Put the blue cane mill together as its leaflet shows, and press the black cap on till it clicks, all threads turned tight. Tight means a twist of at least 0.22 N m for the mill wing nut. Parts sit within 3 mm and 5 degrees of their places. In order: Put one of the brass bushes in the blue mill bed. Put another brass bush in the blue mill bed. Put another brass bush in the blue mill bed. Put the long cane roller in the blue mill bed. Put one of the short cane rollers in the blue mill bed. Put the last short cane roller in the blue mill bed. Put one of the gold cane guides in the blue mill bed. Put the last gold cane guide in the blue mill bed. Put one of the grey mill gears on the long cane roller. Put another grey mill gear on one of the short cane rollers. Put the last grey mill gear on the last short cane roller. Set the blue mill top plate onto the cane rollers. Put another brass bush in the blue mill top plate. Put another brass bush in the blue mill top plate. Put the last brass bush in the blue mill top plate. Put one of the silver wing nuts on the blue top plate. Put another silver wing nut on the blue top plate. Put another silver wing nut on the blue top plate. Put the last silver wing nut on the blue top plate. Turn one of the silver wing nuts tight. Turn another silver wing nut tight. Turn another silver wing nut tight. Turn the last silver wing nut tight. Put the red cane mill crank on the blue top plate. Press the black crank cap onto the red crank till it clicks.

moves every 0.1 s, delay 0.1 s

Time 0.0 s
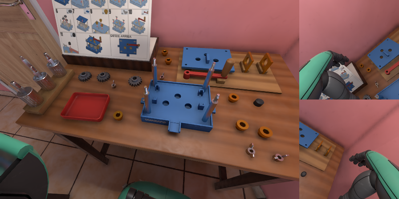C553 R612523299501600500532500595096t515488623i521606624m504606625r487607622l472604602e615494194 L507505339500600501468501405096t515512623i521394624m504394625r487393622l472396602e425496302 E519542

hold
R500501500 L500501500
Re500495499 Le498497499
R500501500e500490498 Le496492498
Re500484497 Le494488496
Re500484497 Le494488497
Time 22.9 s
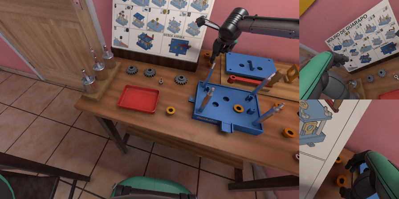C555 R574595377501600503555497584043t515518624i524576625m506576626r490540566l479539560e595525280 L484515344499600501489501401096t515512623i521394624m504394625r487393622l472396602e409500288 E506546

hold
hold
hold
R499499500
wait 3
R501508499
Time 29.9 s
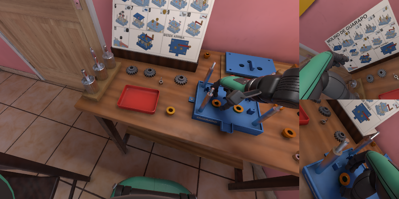C555 R561596316499600503479497598041t515519624i524575626m506575625r490541564l478540557e627528233 L484515344499600501489501401096t515512623i521394624m504394625r487393622l472396602e409500288 E506546

R500455500l500500502e500490494
R499450500r500500501
R501453509499502500500
R504461525499506500500l501499501
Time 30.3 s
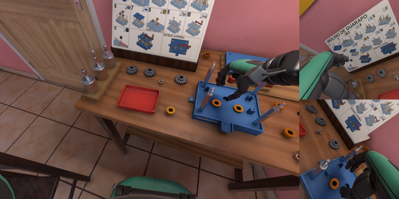C555 R561581316499600504479496598043t515518624i524576626m507576625r490541566l478540559e627524230 L484515344499600501489501401096t515512623i521394624m504394625r487393622l472396602e409500288 E506546

R506474541500509500500
R507487549500510500500
R508496553500510500500e484483538
R508502554500510500500
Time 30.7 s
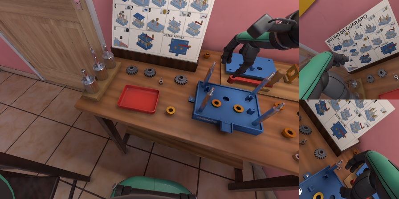C555 R563567330499600503490497599043t515518624i524576626m506576625r490540566l479539560e624518241 L484515344499600501489501401096t515512623i521394624m504394625r487393622l472396602e409500288 E506546

R508505554501510500500
R508509553501509500500
R508512553501509500500
R508514552501509499500e474502536
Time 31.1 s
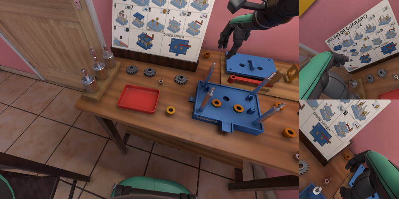C555 R566568352500600502503498600043t515518624i524576626m506576625r490540566l479539560e616514256 L484515344499600501489501401096t515512623i521394624m504394625r487393622l472396602e409500288 E506546

R509517551501510499500e472503534
R509519551501510500500e468506535
R508524549501509500500
R508527548501509499500
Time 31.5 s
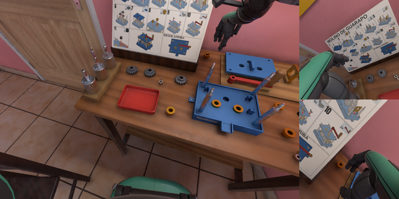C555 R570575373500600502516498599043t515518624i524576626m506576625r490540566l479539560e604516271 L484515344499600501489501401096t515512623i521394624m504394625r487393622l472396602e409500288 E506546

R507531543501509499500
R506534536502508499500
R505534525502506499500
R503531514
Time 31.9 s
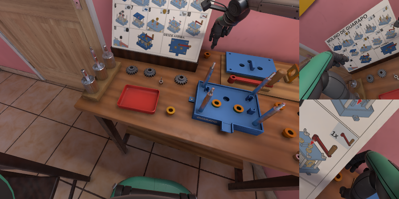C555 R572586390500600502527498596043t515518624i524576626m506576625r490540566l479539560e588525284 L484515344499600501489501401096t515512623i521394624m504394625r487393622l472396602e409500288 E506546

R502523506501502500500
hold
hold
R501500500
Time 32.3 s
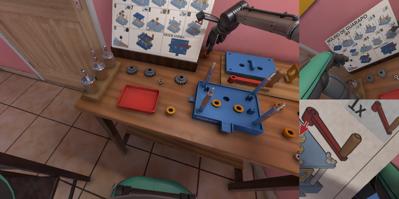C555 R573595394500600502531498595043t515518624i524576626m506576625r490540566l479539560e582531287 L484515344499600501489501401096t515512623i521394624m504394625r487393622l472396602e409500288 E506546

hold
hold
hold
R500507500
R501514500
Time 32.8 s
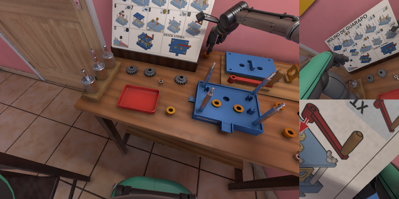C555 R573596394501600503531497595043t515518624i524576626m506576625r490540566l479539560e582531287 L484515344499600501489501401096t515512623i521394624m504394625r487393622l472396602e409500288 E506546

R501517500
R501514500t500502500i500497500m500497500
R500509500t500505500i500494500m500495500
R499505500m500495500
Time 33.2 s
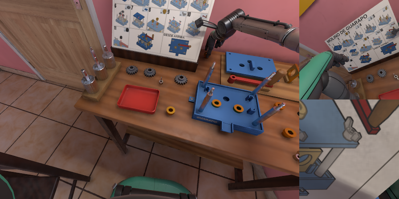C555 R574601394501600503531497595043t515518624i524576626m506576625r490540566l479539560e581535287 L484515344499600501489501401096t515512623i521394624m504394625r487393622l472396602e409500288 E506546

Rt500504500i500494500m500495500
Rt500503500i500494500m500495500
Rt500503500i500494500m500495500
Rt500504500i500494500m500494500
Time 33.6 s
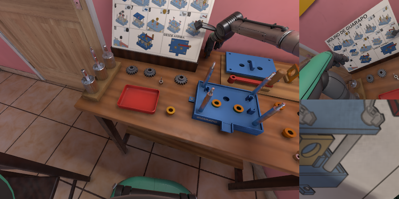C555 R573603394501600503531497595029t515524624i524567626m506569626r490540566l479539560e580535287 L484515344499600501489501401096t515512623i521394624m504394625r487393622l472396602e409500288 E506546

Rt500499500m500499500
Rt501506499i499497499m500497499r500500499l500500499
Rt501514497i499495498m500495497r500500497l500500498
Rt502519495i499493497m499493497l501500497
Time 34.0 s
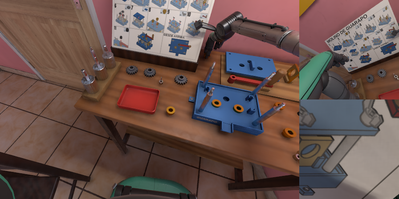C555 R573603394501600503531497595026t515523624i524563626m507566626r490540566l479539560e580535287 L484515344499600501489501401096t515512623i521394624m504394625r487393622l472396602e409500288 E506546

R500498500m499493497r500500497
R500489498t501517496i499491498m499491497r500500497l501501497e504490499
R500479495r500500497
R500471485r500500497l500500498
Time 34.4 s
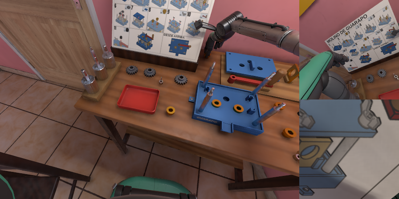C555 R573602394501600503531497595023t515526624i524563625m506566625r490540562l479539556e581534287 L484515344499600501489501401096t515512623i521394624m504394625r487393622l472396602e409500288 E506546

R500469473r500500497l500500498
R500470461
R500475452t501517495r500501498l500501498e542471470
R499481447
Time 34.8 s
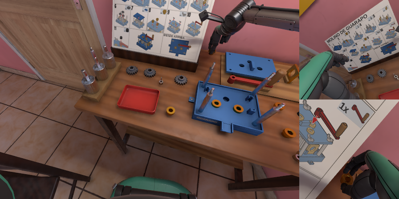C555 R573592387501600503531496595023t515526624i524562626m505566625r490540559l479539554e594524281 L484515344499600501489501401096t515512623i521394624m504394625r487393622l472396602e409500288 E506546

R499485445
R499489445499500499500r499501498l500501499
R500492445
R499496444e526498465
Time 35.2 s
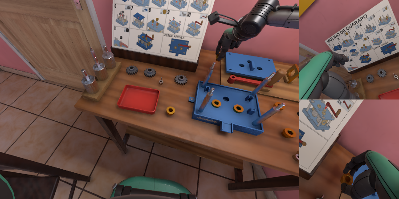C555 R573584366501600504531496595023t515526624i524562626m505566625r490541558l479540552e609517266 L484515344500600501489501401096t515512623i521394624m504394625r487393622l472396602e409500288 E506546

R499499444i498492497r500502499l500501499e524500464
R499503444e522503464
R500507445
R500513450
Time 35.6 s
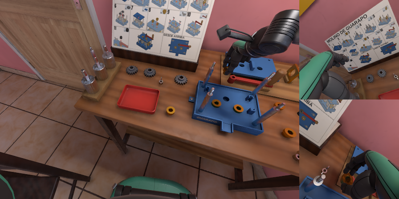C555 R572583340501600504531496595023t515526624i524562625m505566625r490543556l478542551e619517251 L484515344500600501489501401096t515512623i521394624m504394625r487393622l472396602e409500288 E506546

R500518457
R499523471
R499523484
R500515493
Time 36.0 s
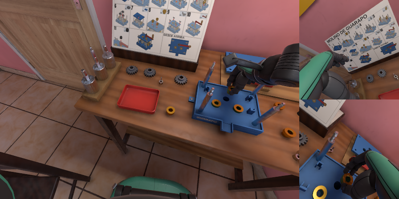C555 R572589324501600504531496595023t515526624i524562625m505566625r490543556l478542551e625523240 L484515344499600501489501401096t515512623i521394624m504394625r487393622l472396602e409500288 E506546

R500505498
hold
hold
R498501501
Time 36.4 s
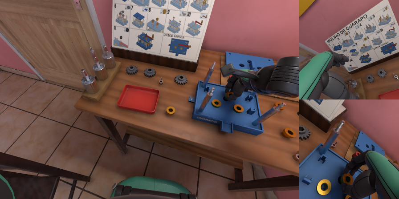C555 R572594321501600503531497595023t515526624i524562625m505566625r490543556l478542551e625524239 L484515344499600501489501401096t515512623i521394624m504394625r487393622l472396602e409500288 E506546

R497504503
R498507503
R500507501
R500508499t500516495m501490496
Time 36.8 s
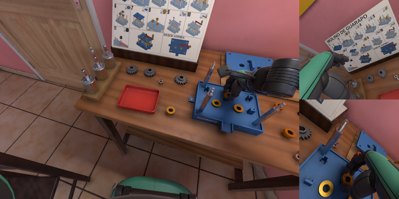C555 R571596322501600503531497595023t515526624i524562625m505566625r490543556l478542551e624524241 L484515344499600501489501401096t515512623i521394624m504394625r487393622l472396602e409500288 E506546

R500508499
R500505500e499499502
Re499496502
hold
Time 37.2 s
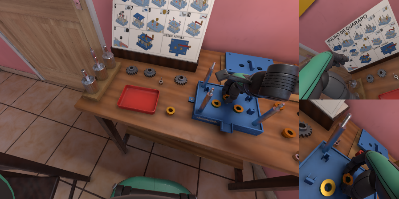C555 R571599322501600503531497595023t514526624i524561625m507566625r490543556l478542551e624525242 L484515344499600501489501401096t515512623i521394624m504394625r487393622l472396602e409500288 E506546

hold
hold
hold
Lr500502500
Li501500500m501500500r500520501l501508504
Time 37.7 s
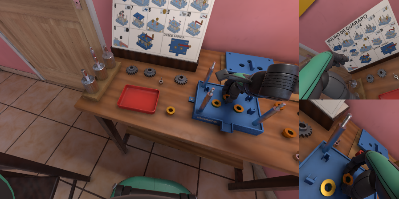C555 R571599322501600503531497595023t514526624i524561625m507566625r490543556l478542551e624524242 L484515344499600501489501401096t515512623i521394624m504394625r487393622l472396602e409500288 E506546

Rt502517496i498493498m499491497 Li502500500r501551487l503537506
Li502500500m502500500r502561457l507561486
Lr502540448l506552460
Lr502514464l504525456
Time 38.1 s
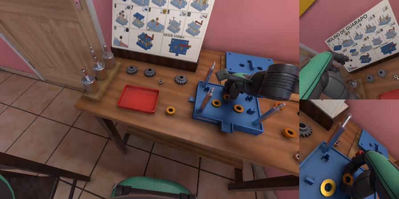C555 R571599322501600503531497595023t514526624i524562625m506566625r490543556l478542551e624524242 L484515344499600501489501401096t515512623i523395624m505394625r488447605l475437607e409500288 E506546

Ll500503475
Lr500500498l500500492
Rt501513497i499494498m500493497 Lr500499496l500500495
Rt500504499i500498499m500497499
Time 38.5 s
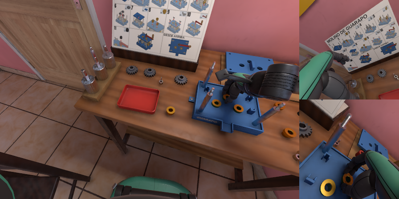C555 R571599322501600503531497595023t514526624i523562625m506566626r490543556l478542551e624524242 L484515344499600501489501401096t515512623i523394624m506394625r490461570l478461564e409500288 E506546

Rt500499500i500501500m500501500 Lr500500498
Rt500499500i500501500m500501500
Rt500499500i500502500m500502500
Rt500498500i500503500m500502500
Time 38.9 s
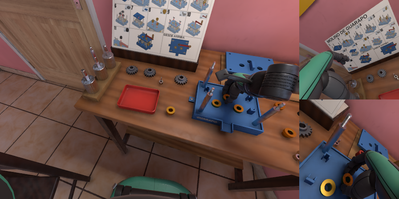C555 R571599322501600503531497595026t514524624i524563625m506567626r490543556l478542551e624524242 L484515344499600501489501401096t515512623i523394624m506394625r490460566l478462560e409500288 E506546

Rt500495500i500507500m500505500r500499501l500499501
Rt501494500i500509500m500506500r500499502
Rt501497500m500504500r500498506l501498505
Rt501500500r500499504l501499504
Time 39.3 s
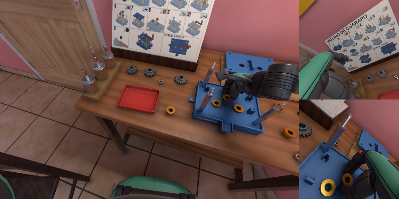C555 R571599322501600503531497595037t514520624i524570625m506572626r490542557l478541551e624524242 L484515344499600501489501401096t515512623i523394624m506394625r490460567l478462560e409500288 E506546

R500498500r500499507l501499506 L499502500t500497501i500506501m500503500
R500489500r500499505 L497514500500499499500t500492501i500511501m500508500
R500478499r500499503l500499503 L493528501500497498500t500488501i501514501m500512500
R502468497500499500500r500500502 L484539503500492496500t500489500i501512500m500512500
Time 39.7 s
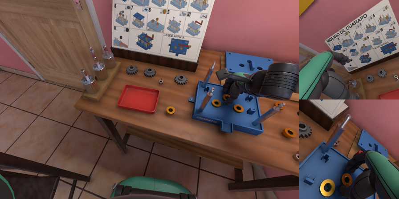C555 R571597322501600503531497595039t515519624i524574625m506574626r490540564l479540558e624523242 L483517344500600501489501401094t515509624i523401625m506397625r490460567l478462560e408501288 E506546

R507461494500498500500l500500501 L475543506499488493500t500488500i500504500m500512500
R515458488499497500500 L468544507499486491500t500495500i500504500m500505500e471523485
R523458482499495500500 L464543507500485491500t500495500m500505500
R529462476499494500500 L462541507501485491500t500492500i500504500r500500499l501499499
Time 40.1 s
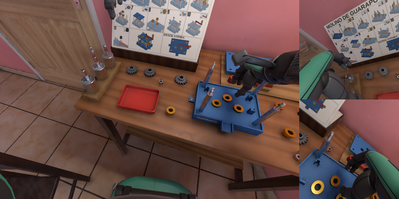C555 R574582320501600503529497596039t515520624i524574625m506574626r490540566l478539559e626523233 L475534346509600501504500400068t515495624i524411626m506412625r490460567l478462560e398510284 E506546

R533467473499494500500 L461541507501485492500t500498500i500501500m500502500l501499500
R536471472499494500500 L461540508502485492500t500493500i500504500m500504500l500500499
R538475471499494500500 L463542508502485492500t500502500i500499500m501500500l500500501
R540480469499494500500e490532455 L466544507502486492500i500499500m500499500
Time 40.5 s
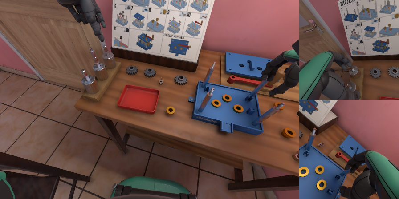C555 R587568309500600502521498598039t515520624i524574625m506574626r490540566l478539559e628532212 L460551350520598505525500403060t515490624i524415626m506415625r490460566l479461559e387520275 E506546

R540485468499494500500e487532460 L470546505503487493500
R539493470498494500500e485529466 L476546504503489494500t500502500e488512483
R535501473498494500500e485523472 L483544503502491496500
R526510481499495500500 L490537502501495498500
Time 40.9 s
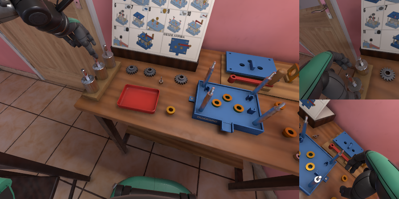C555 R603562297500600501513499599039t515520624i524574625m506574626r490540566l478539559e623544196 L448569353529595513542500409062t515491624i524414626m506414625r490460566l479461560e380527266 E506546

R516516488499497499500 L495531500501498499500
R507512495 L498517500
hold
hold
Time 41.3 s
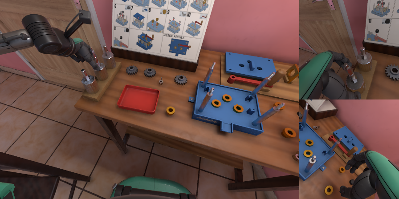C555 R610567291500600500508500600039t515520624i524574625m506574626r490540566l478539559e618549188 L445582353531594516546500411063t515492624i524414626m506414625r490460566l479461560e379530265 E506546

R500500500 L500499500
hold
hold
L502507501500501500500
L503513502
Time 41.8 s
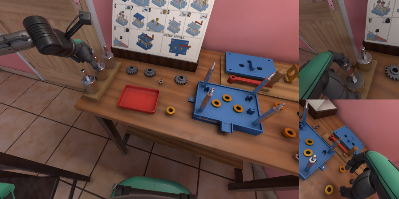C555 R610567291500600500508500600039t515520624i524574625m506574626r490540566l478539559e618549188 L445582353531594516546500411063t515492624i524414626m506414625r490460566l479461560e379530265 E506546

L503516502500501500500
L501512501500501500500t500497500i500502500m500503500
L501509500t500492500i500508500m500508500
L500505499t500488500i500511500m500512500
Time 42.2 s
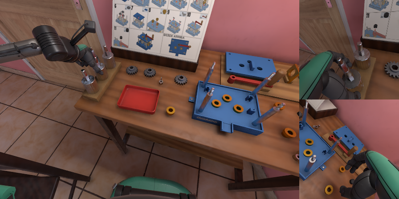C555 R610567291500600500508500600039t515520624i524574625m506574626r490540566l478539559e618549188 L446588354531594515544500410060t515490624i524416626m506416625r490460566l479461560e380531266 E506546

Lt500489500i500512500m500512500
Lt500490500i500506500m500507500
Lt500492498i499505499m500505498l500500499
Lt501479495i498510497m500510496r500500497l500500497
Lt502470491i498516496m500515494l501500497
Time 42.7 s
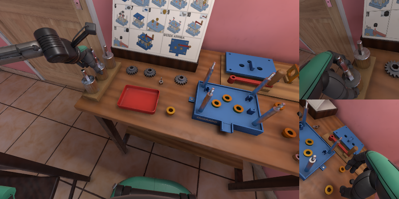C555 R610567291501600500508500600039t515520624i524574625m506574626r490540566l478539559e618549188 L446588354531594515544500410044t515483625i524423626m506423626r490460566l479461560e380531266 E506546

Lr500500497
Lt503469491i498518496m499517495r500500497l501499497
hold
Lr500500497l500500498
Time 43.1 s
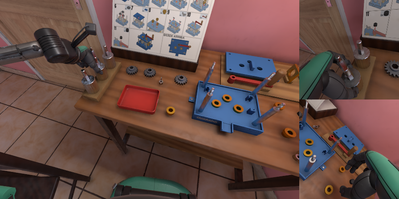C555 R610567291501600500508500600039t515520624i524574625m506574626r490540566l478539559e618549188 L446589354531594515544500410042t515481624i524424625m506424625r490460561l479460556e380531266 E506546

Lr500499497l500500498
L500498500
L500491500r500499498l500499498
L500483500
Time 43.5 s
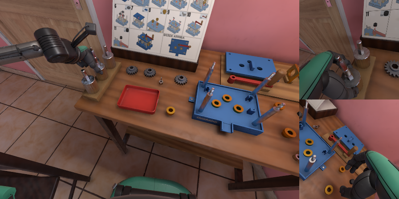C555 R610567291500600500508500600039t515520624i524574625m506574626r490540566l478539559e618549188 L446588354531594515544500410042t515481624i523424625m505424625r490459558l479460553e380531266 E506546

L502474500
L506470498i499517497r499499499l500499499
L517466494500502500500
L529464493500504500500e508489513
